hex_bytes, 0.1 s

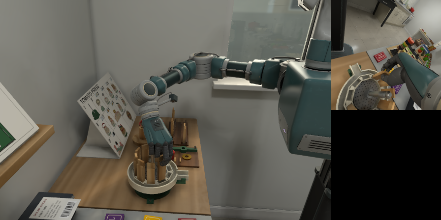R 1 455 613, 1 100 -4, 48 -4 -88, 7, tips 14 36 124, 24 57 126, 6 59 125, -10 42 56, -22 42 51. Base. Camera 609, 1 42 91, 100 -2 0

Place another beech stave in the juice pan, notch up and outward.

8057FF838800800800FFF800800800800800800800800800800800800800800800800800800
